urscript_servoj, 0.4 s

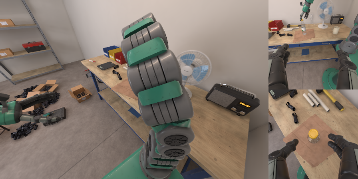R joints 37 1 -13 24 36 17 70, 595 -449 233, 48 -21 -85, -40 -92 0, 81, tips 0 -50 146, 12 48 147, -12 48 147. L joints 13 0 27 28 13 25 -12, 426 111 284, 8 -92 -39, -100 -5 -8, 126, tips 0 75 145, 12 -74 147, -12 -74 147. Camera 20 -47 599, 62 -42 -66, -56 -83 0
servoj([0.6524, 0.0259, -0.2210, 0.4128, 0.6312, 0.2986, 1.2145]) # right
rq_move(91) # right
set_thumb([0.000, -0.050, 0.146]) # right
set_index([0.012, 0.048, 0.147]) # right
set_middle([-0.012, 0.048, 0.147]) # right
servoj([0.2302, -0.0058, 0.4743, 0.4913, 0.2223, 0.4413, -0.2108]) # left
rq_move(0) # left
set_thumb([0.000, 0.075, 0.145]) # left
set_index([0.012, -0.074, 0.147]) # left
set_middle([-0.012, -0.074, 0.147]) # left

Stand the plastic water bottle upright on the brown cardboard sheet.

servoj([0.7290, -0.0003, -0.2184, 0.3716, 0.5981, 0.3802, 1.2595]) # right
rq_move(78) # right
set_thumb([0.000, -0.053, 0.146]) # right
set_index([0.012, 0.052, 0.147]) # right
set_middle([-0.012, 0.052, 0.146]) # right
